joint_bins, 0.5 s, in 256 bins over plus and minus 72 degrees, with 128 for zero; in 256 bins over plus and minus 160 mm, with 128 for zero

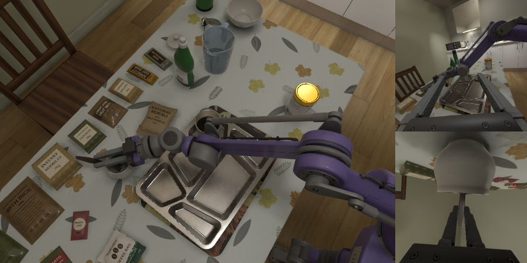R joints 2 67 124 75 34 -79, 830 -83 106, 83 50 -23, -51 86 2, 15. L joints 21 30 135 87 101 77, 471 123 285, 18 -98 -7, -98 -17 -11, 80. Torso joints 311. Camera 468 64 904, 13 -39 -91, -94 -34 1

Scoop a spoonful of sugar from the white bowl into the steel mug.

127 125 120 97 133 154 0 128 128 128 128 128 128 255 128
